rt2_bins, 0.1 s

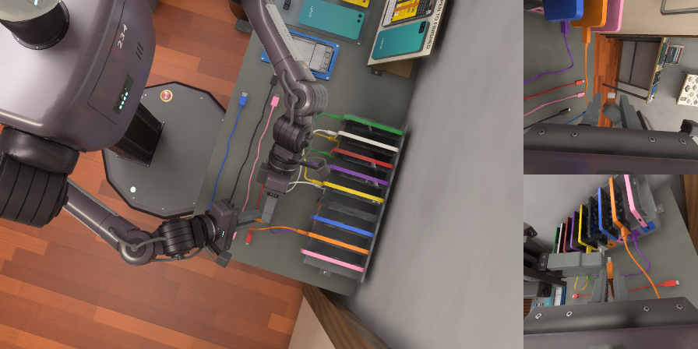R 401 -154 157, 66 44 -61, 1 -82 -57, 8. L 425 -134 167, 1 -82 -58, 1 -58 82, 28. Base. Camera 429 -171 1334, -4 10 -99, 95 31 0

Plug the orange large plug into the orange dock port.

0 129 129 128 126 129 129 255 127 140 131 130 129 139 190 128 128 128
